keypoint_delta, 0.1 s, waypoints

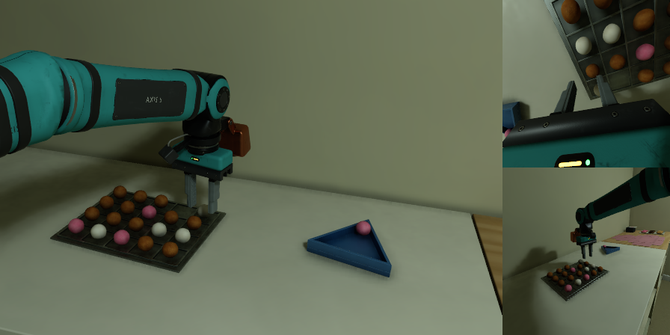R -76 492 877, 0 100 0, -89 1 46, 39. Camera 558, 2 42 91, 100 -5 0

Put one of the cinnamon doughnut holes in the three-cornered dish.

R483508501498499499499499500
